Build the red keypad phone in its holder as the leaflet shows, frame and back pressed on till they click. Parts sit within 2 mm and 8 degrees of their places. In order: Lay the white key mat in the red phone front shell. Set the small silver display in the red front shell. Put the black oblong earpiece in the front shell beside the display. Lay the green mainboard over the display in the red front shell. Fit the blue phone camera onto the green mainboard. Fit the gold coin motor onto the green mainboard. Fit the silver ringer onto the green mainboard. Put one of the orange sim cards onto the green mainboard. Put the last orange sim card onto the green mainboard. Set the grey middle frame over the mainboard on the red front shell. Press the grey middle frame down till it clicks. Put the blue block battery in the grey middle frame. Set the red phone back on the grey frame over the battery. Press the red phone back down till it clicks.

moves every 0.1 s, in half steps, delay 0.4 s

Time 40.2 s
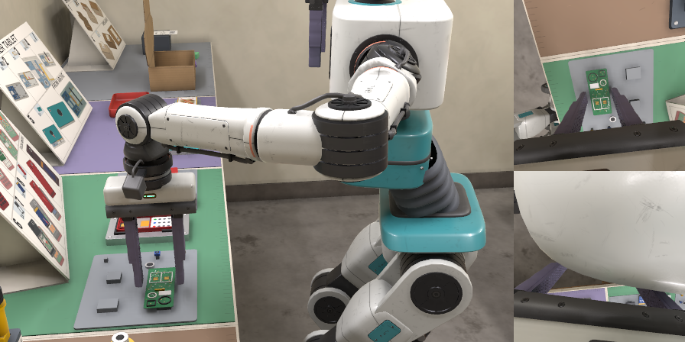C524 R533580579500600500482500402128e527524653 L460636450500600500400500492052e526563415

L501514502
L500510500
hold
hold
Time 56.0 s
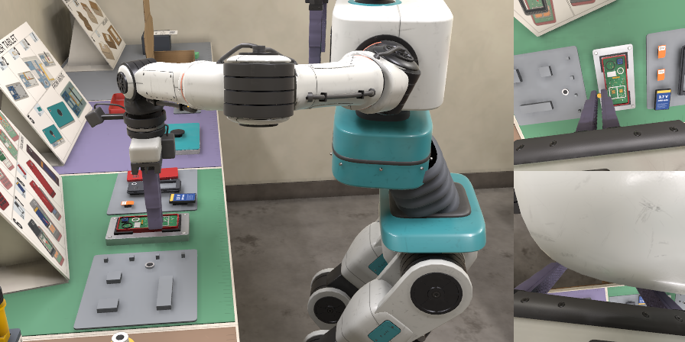C524 R533580579500600500482500402128e527524653 L451632491501600500492500600009e497552434

hold
hold
hold
L499500498
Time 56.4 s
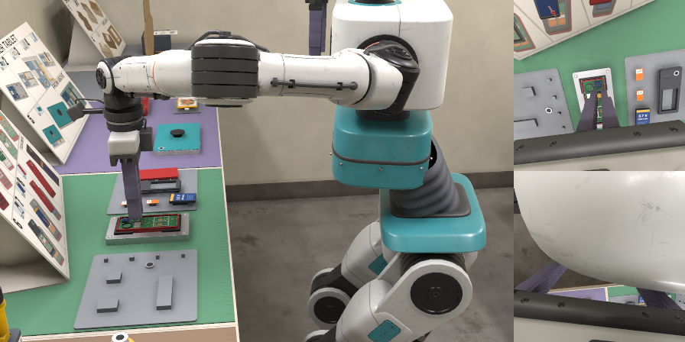C524 R533580579500600500482500402128e527524653 L442634501501600500492500600009e488551445

hold
L499504498
L499508498
L500506500
hold
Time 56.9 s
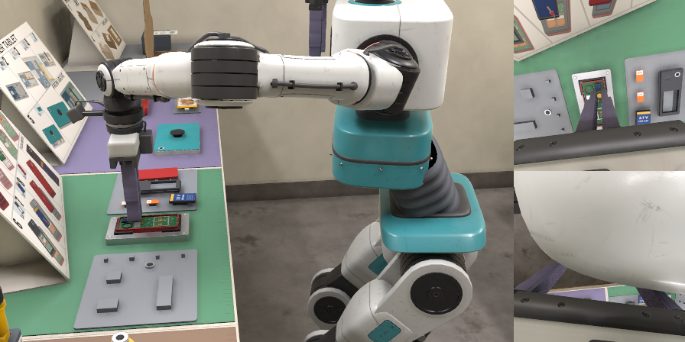C524 R533580579500600500482500402128e527524653 L441635501500600500492500600009e488551445

hold
L500502500500500500506
hold
hold
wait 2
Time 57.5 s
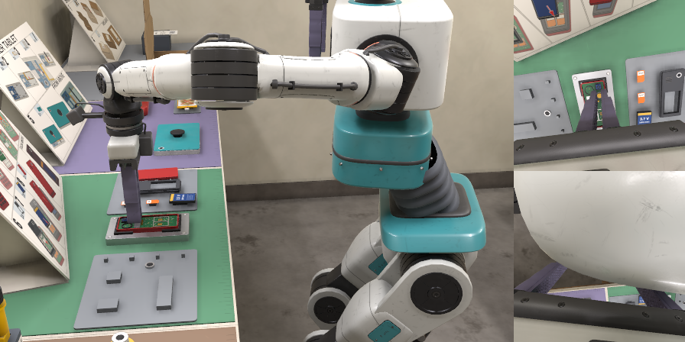C524 R533580579500600500482500402128e527524653 L441636501500600500492500600009e488552445

hold
L500494500
L501486497500498500509
L506484488500486500500
L510488475500472500500
L515492457500454500500
